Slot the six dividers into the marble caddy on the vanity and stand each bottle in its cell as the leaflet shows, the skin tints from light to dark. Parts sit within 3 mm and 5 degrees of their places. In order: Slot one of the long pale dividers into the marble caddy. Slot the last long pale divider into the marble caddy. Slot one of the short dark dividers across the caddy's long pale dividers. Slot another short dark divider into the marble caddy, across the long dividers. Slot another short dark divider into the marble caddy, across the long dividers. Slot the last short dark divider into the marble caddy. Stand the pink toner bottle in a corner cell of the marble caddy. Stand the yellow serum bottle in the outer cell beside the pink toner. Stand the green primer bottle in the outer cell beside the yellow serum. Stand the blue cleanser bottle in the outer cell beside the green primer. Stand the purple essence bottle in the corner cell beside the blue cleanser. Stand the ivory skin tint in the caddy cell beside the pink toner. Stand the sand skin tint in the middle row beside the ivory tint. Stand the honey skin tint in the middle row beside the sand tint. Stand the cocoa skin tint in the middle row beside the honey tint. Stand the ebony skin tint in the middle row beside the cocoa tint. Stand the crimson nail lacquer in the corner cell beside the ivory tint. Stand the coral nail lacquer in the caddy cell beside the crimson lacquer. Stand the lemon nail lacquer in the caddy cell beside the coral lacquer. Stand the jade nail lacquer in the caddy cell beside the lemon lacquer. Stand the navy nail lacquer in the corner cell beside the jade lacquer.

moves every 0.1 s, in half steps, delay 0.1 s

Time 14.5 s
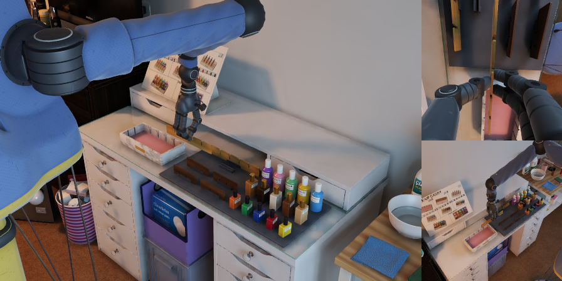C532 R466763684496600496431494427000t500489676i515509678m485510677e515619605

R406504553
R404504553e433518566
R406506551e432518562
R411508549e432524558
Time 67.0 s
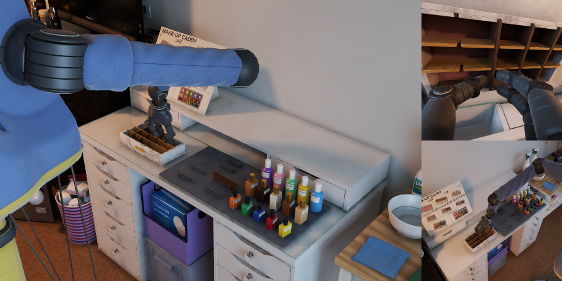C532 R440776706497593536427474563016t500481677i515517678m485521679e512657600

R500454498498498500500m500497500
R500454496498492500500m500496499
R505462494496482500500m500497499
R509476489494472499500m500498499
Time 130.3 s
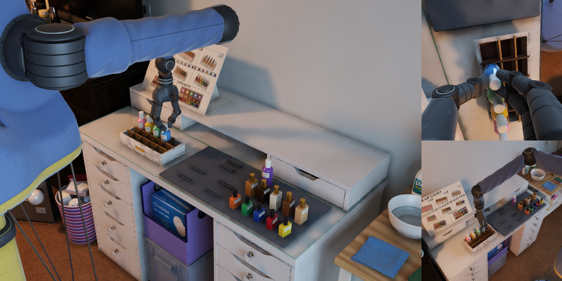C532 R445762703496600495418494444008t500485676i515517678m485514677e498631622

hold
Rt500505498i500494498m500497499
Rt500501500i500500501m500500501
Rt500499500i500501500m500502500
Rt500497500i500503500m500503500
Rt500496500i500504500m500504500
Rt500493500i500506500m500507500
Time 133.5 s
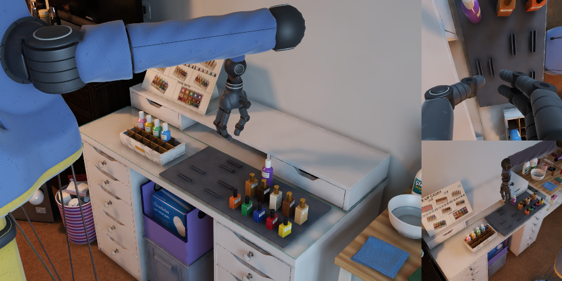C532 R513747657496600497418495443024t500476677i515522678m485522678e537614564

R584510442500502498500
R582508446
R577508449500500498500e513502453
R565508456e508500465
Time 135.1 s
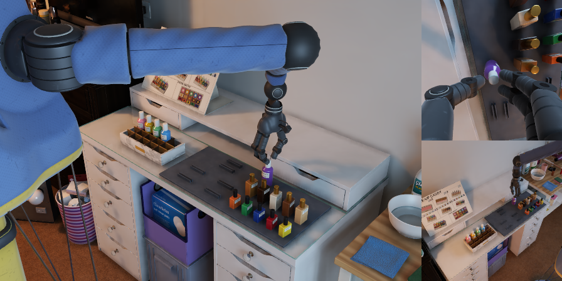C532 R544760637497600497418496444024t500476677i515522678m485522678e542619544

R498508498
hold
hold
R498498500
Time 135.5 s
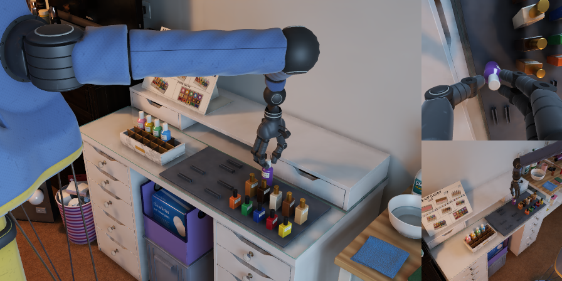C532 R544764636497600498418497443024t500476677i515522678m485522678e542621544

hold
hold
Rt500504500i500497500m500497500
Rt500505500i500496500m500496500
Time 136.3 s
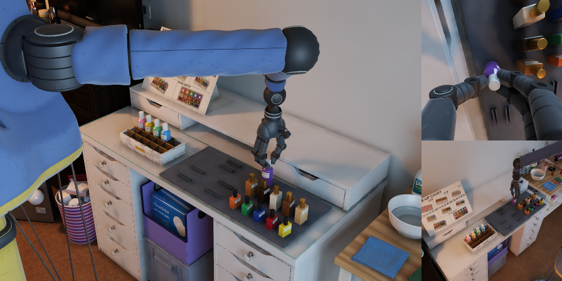C532 R544764636497600498418497444013t500482677i515518678m485518678e542621544

Rt500499500i500501500m500500501
Rt500504498i500497499m500498499
Rt500508496i500494497m500494497
Rt500512495i500491497m500492497
R496494500
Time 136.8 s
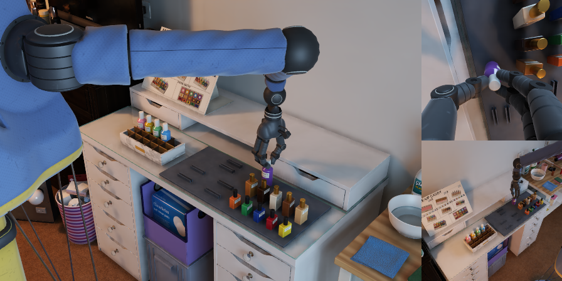C532 R544764636497600498418497444009t500484676i515516677m485516677e542621544

R492486503
R483478508m500492497
R464476521e496492524
R443476532e492492535
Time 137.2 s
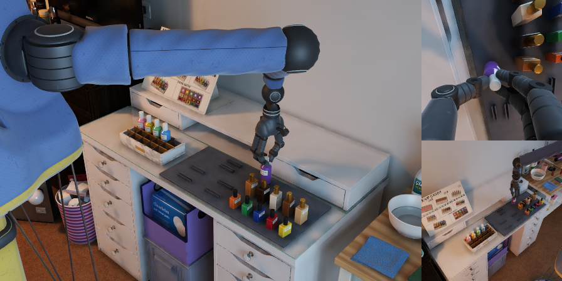C532 R541762638497600498417497444008t500485676i515516678m485516677e542621544

R423476545498498502500e487496549
R414476552e484498559
R410474555
R408476553500498500500
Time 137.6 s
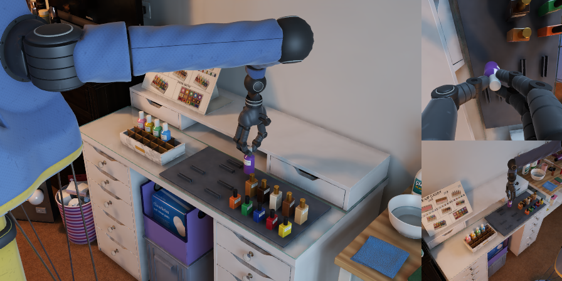C532 R525757649497600498418496443008t500485676i515516678m485516677e540618554

R410476555
R410478555500498502500e475498570
R410478555498498502500
R410478557
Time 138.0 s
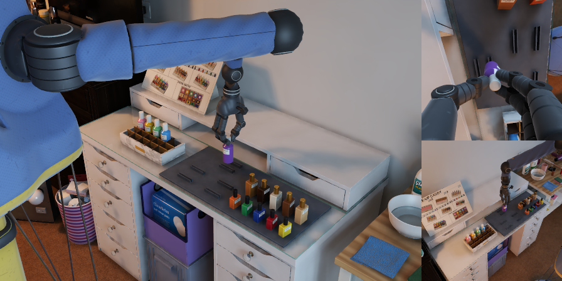C532 R506753661496600497419496442008t500485676i515516678m485516677e536618568

R408482555500498502500
R408482555
R410482553500498500500e461502572
R408482553500498500500e456498574
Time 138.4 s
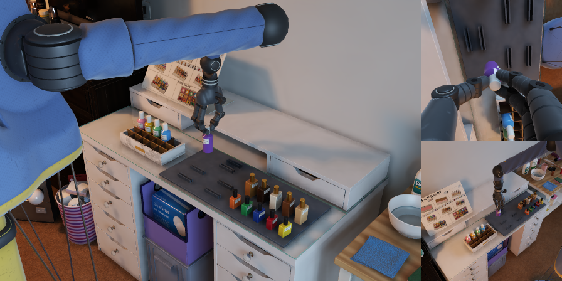C532 R486749674496600497420495441008t500485676i515516678m485516677e529618584

R406486553500498502500e455504572
R406488553500498502500
R411492547500498500500
R415494546500498500500
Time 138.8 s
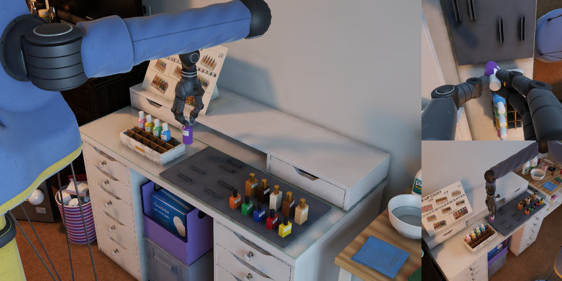C532 R466747686495600496421494439008t500485676i515516678m485516677e519618600

R432502535
R453506524500498500500
R477506512
R492502503
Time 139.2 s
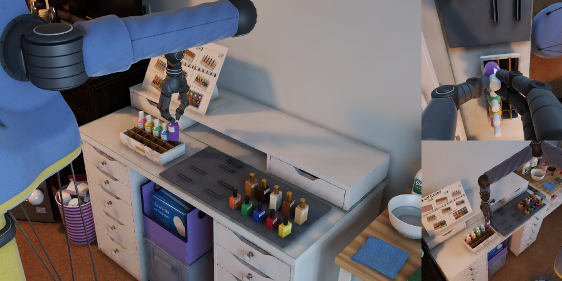C532 R454748694495600495422494438008t500485676i515516678m485516677e510621611

hold
R498498500
R498498500
hold
hold
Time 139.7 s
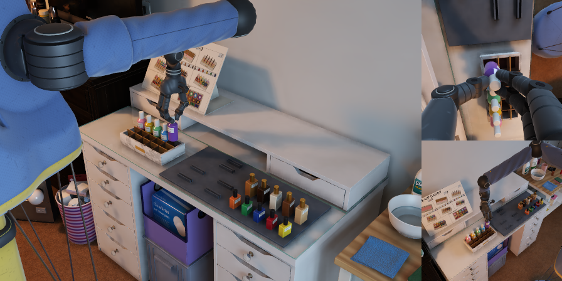C532 R453749694495600496422494438008t500485676i515516678m485516677e509622612

hold
R498506500500504500500
R498516500
R498524498500502500500e496514504
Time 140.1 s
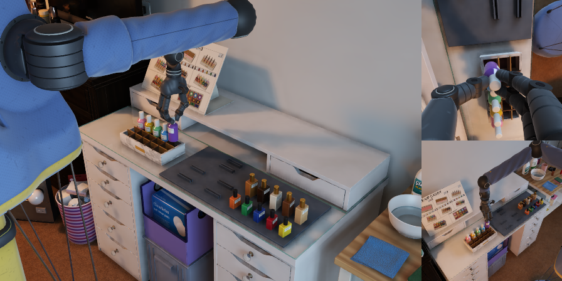C532 R454750694495600496420494440008t500485676i515516678m485516677e509622611

R498530498
R498536498
R496540500
R496534500
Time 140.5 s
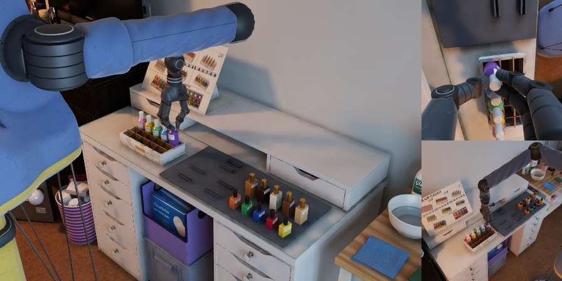C532 R454758694495600496420493440008t500485676i515516678m485516677e508626612

R496524498
R498510500
hold
hold
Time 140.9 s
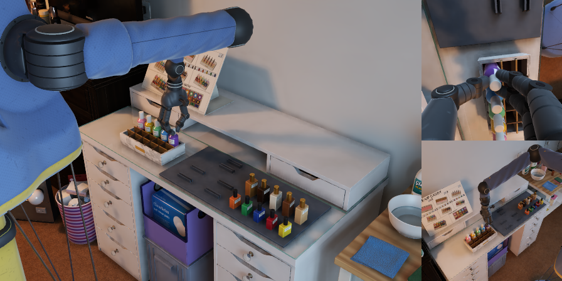C532 R454763694495600496420493440008t500486676i515516678m485516677e508630613

Rt500508497i500492497
Rt500506498i500494498m500494498
Rt500502499i500498499m500498499
Rt500499500i500501500m500501500
Rt500498500i500502500m500502500
Rt500497500i500503500m500503500
Rt500496500i500504500m500504500
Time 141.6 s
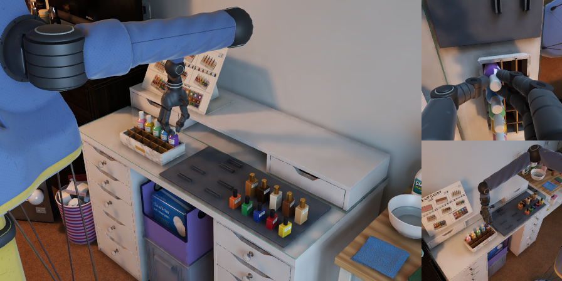C532 R454763694495600496420493440011t500484676i515517677m485517677e508630613

Rt500494500i500505500m500505500
Rt500495501i500505501m500505501
R498494498t500496501i500502501m500502501
R498478498
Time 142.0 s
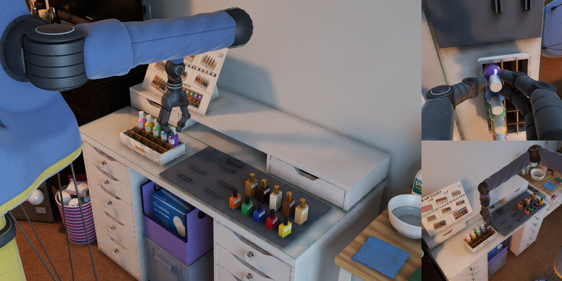C532 R454763694495600496420493440022t500478676i515522678m485522677e508630613

R498458498i500499500
R505444492
R514440483
R533442467500496500500e534458463
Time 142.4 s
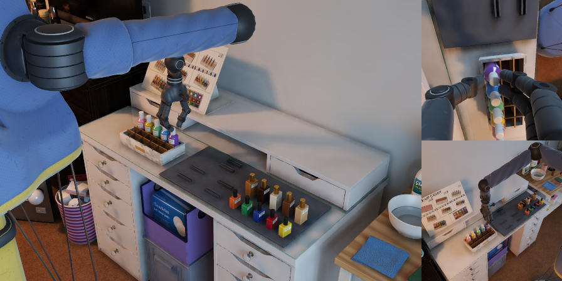C532 R454756693495600496420494440024t500477677i515523678m485523678e510626611

R551448451500494500500
R565464436498494500500
R569480431498494500500
R571492429500494500500
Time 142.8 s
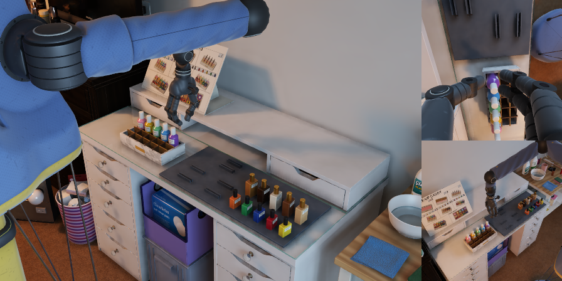C532 R465745683496600497423494437024t500477677i515523678m485523678e519617599

R573500429500494500500
R573506429498494500500e541492428
R571508429498494500500e537488429
R572508427500494500500
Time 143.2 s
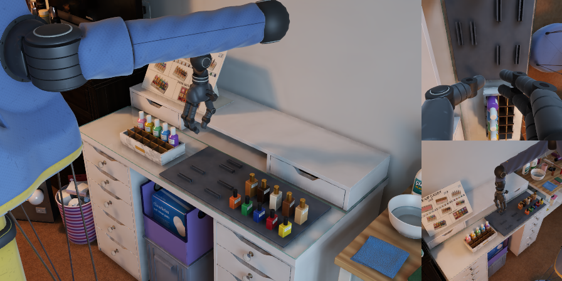C532 R482745667495600497426494434024t500477677i515523678m485523678e530615581

R574508427500494498500
R574510427498494498500
R573506429498494500500
R571504429500492500500e526496418
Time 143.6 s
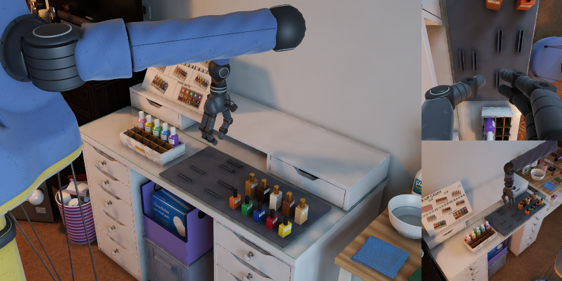C532 R498748650496600496429495430024t500477677i515523678m485523678e538614563

R572506427500492500500e522494420
R571504429500494500500e520498420
R571506429500494498500e516502421
R574506427500494498500e514500421
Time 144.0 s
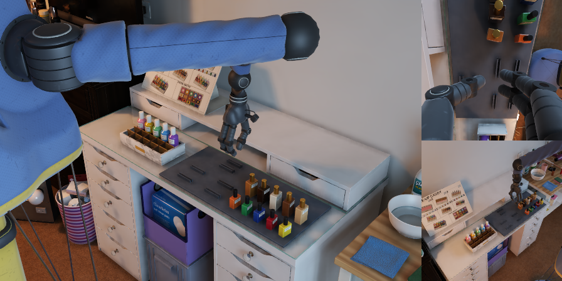C532 R515749634496600496433494426024t500477677i515523678m485523678e543613544

R574506427500494500500
R574508427500494500500
R572512427498494498500
R569512433498494498500
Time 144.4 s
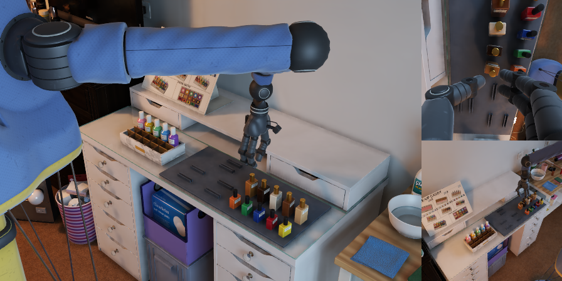C532 R531752618496600496436495423024t500477677i515523678m485523678e545613526

R562512438500494498500
R547514450e500500460
R533512467500498498500
R516504483
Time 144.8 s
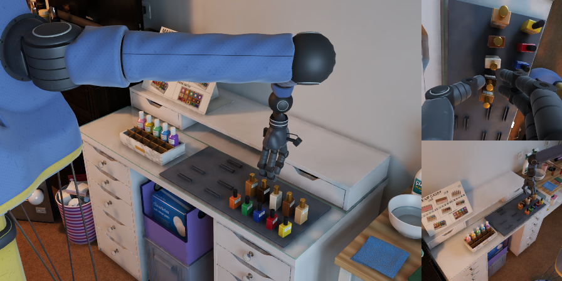C532 R545756604497600496440495420024t500477677i515523678m485523678e545614513

R503498494
hold
hold
R496516500
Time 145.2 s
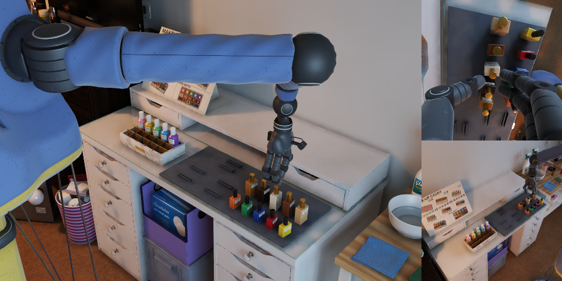C532 R548757602497600496440495420024t500477677i515523678m485523678e545614512

R496534500
R498540500
R498536500
R498526500
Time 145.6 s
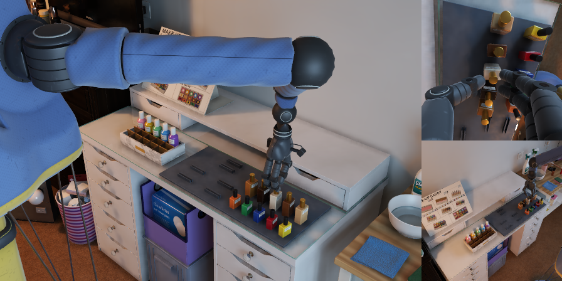C532 R548764602497600496440495420024t500476677i515523678m485523678e545617514

R496514498
hold
R498498500
hold
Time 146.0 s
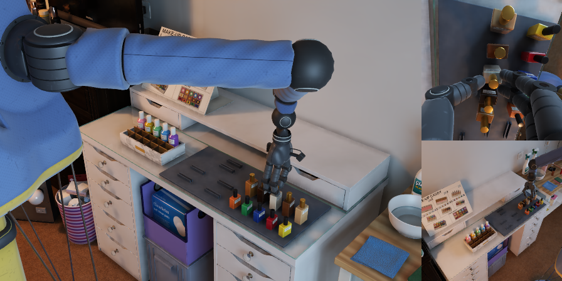C532 R548767602497600496440495420024t500476677i515523678m485523678e545619515

hold
Rt500504500i500495500m500495500
Rt500505500
Rt500505500i500495500m500494500
Rt500505500i500494500m500494500
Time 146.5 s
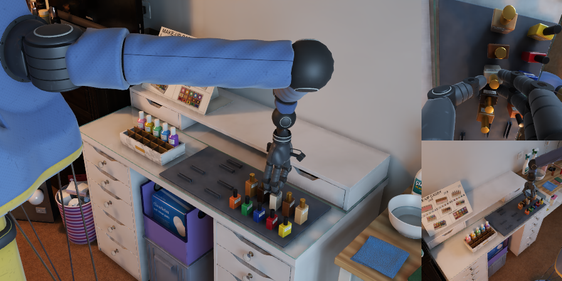C532 R548768602497600496440495420016t500480677i515519678m485519678e545619515

Rt500505500i500494500m500494500
Rt500505500i500494500m500494500
Rt500501500i500494500m500498500
Rt500504498i500497498m500497498
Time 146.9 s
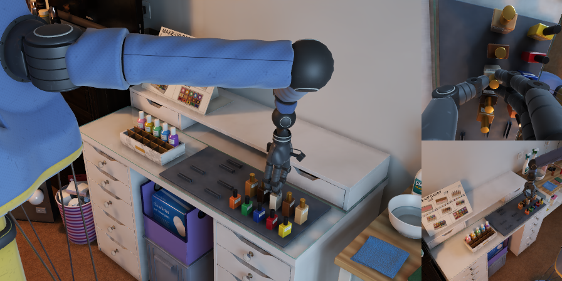C532 R548768602497600496440495420007t500484677i515514679m485514679e545619515

Rt500508496i500494497m500494497
Rt500511495i500494496m500492496
R496492500t500508497m500494498
R496474500t500508497i500494498m500494498
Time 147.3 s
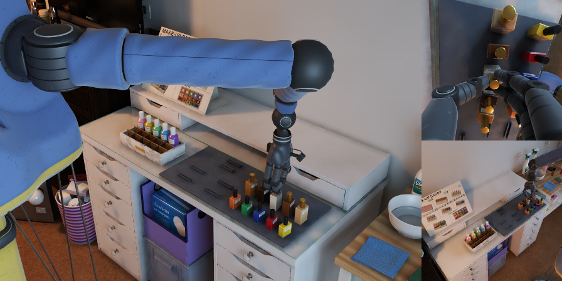C532 R548768602497600496440495420005t500486676i515513678m485513678e545619515

R496452500500502500500
R492428501500510500500i500494498e502472484
R483410504500516500500t500509496i500493497m500493497
R471402511500520502500t500510496i500492497m500492497
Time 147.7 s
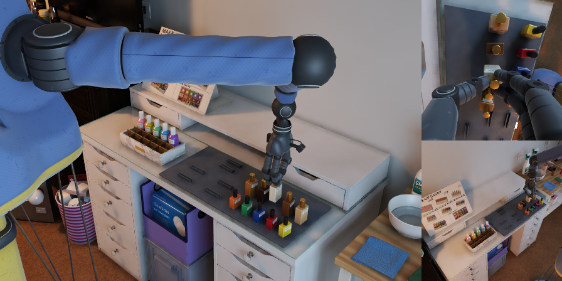C532 R547756602497600497436496423005t500486676i515513678m485513678e545616512

R456404518498524502500t500511496m500491497
R441418528498526502500i500492497e498474518
R424434539498526502500e501474530
R413456544498526502500
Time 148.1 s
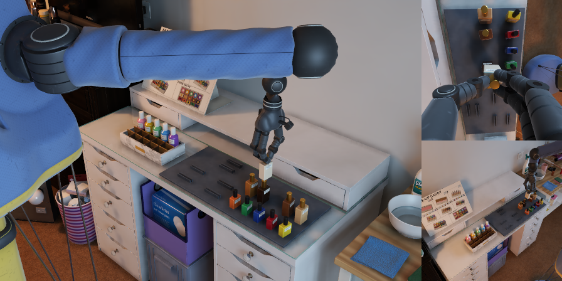C532 R536738607496600497423495436004t500486676i515513678m485512678e544609510

R408470551498526502500
R406486551498526502500
R408486557500526500500e497496568
R408492555500524500500e495498572
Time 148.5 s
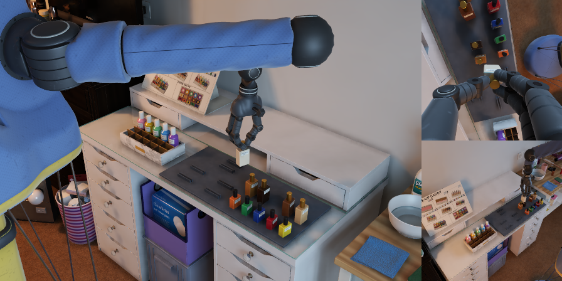C532 R517732619495600497412495453004t500486676i515513678m485512678e545607521

R408494557500524502500e493508574
R411496562500526502500e490506579
R413496564500526502500e486506585
R413500562500524502500e484514581
